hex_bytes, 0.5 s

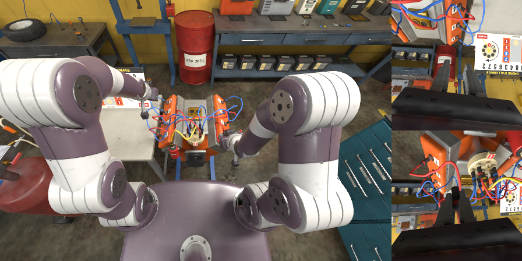R 132 604 357, -15 74 65, -96 5 -29, 15. L -204 489 501, -3 78 62, -99 -9 7, 29. Base. Head 0 57. Camera 1744, 0 84 54, 100 0 0

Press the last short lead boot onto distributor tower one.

85AB9ABB569276F72DFEE96AD396F55F97B54A4B087FF7FF7FE800800
